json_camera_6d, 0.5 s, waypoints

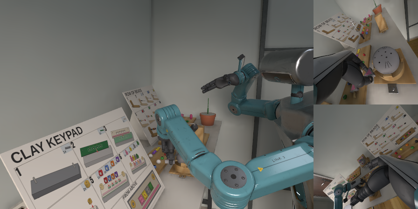R 256 -86 1011, -55 26 -80, -74 29 60, 96, tips 15 -12 123, 21 106 124, 4 106 125. L 49 207 877, 10 97 20, 20 18 -96, 8, tips 15 -30 124, 15 -63 125, 6 -44 68. Camera 408, 0 -98 -18
{"right": {"position": [0.256, -0.086, 1.011], "rotation": [-0.385, -0.922, -0.040, -0.744, 0.285, 0.604], "gripper": 0.096, "thumb": [0.015, -0.012, 0.123], "index": [0.021, 0.106, 0.124], "middle": [0.004, 0.106, 0.125]}, "left": {"position": [0.049, 0.207, 0.877], "rotation": [0.975, -0.136, 0.176, 0.199, 0.179, -0.963], "gripper": 0.008, "thumb": [0.015, -0.030, 0.124], "index": [0.015, -0.063, 0.125], "middle": [0.006, -0.044, 0.068]}}

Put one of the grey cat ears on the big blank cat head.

{"right": {"position": [0.256, -0.086, 1.011], "rotation": [-0.384, -0.923, -0.040, -0.745, 0.283, 0.604], "gripper": 0.096, "thumb": [0.015, -0.012, 0.123], "index": [0.021, 0.106, 0.124], "middle": [0.004, 0.106, 0.125]}, "left": {"position": [0.056, 0.205, 0.879], "rotation": [0.976, -0.129, 0.178, 0.199, 0.176, -0.964], "gripper": 0.000, "thumb": [0.015, -0.035, 0.123], "index": [0.015, -0.059, 0.124], "middle": [0.006, -0.044, 0.068]}}
